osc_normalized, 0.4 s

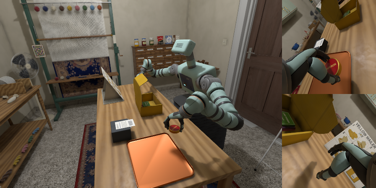R 485 -273 136, 0 0 -100, 98 21 0, 67, tips 12 0 104, 18 79 105, 4 80 105. L 492 451 119, 1 -1 -100, -70 71 -1, 51, tips 13 -5 104, 18 -70 105, 3 -69 105. Base. Camera 788 1000 576, -22 -90 -39, -96 26 -6

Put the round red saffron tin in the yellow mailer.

[0.002, -0.002, -0.002, 0.000, 0.000, 0.000, -0.68, 0.000, 0.000, 0.000, 0.000, 0.000, 0.000, 0.000, 0.000, 0.000, -0.013, -0.598, 0.040, -0.003, 0.007, 0.278, 0.09, 0.000, 0.000, 0.000, 0.000, 0.000, 0.000, 0.000, 0.000, 0.000, 0.000, 0.000, 0.000]
